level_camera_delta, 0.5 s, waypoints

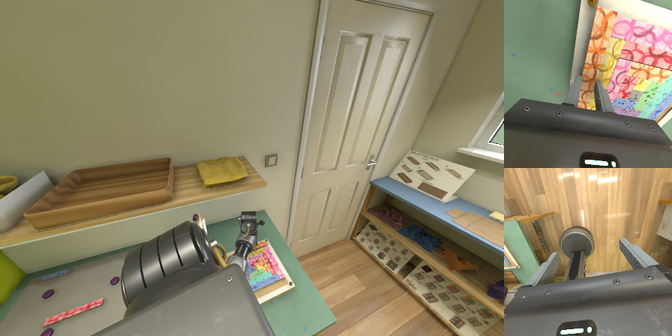R 493 395 -137, 0 100 0, 49 0 -87, 110. L -14 801 597, 1 100 0, 38 0 -93, 25. Base. Head 61 28. Camera 849, 0 47 88, 100 0 0

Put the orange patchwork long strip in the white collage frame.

R500500500500500500500 L501507498500500500493 B500500500 E499500
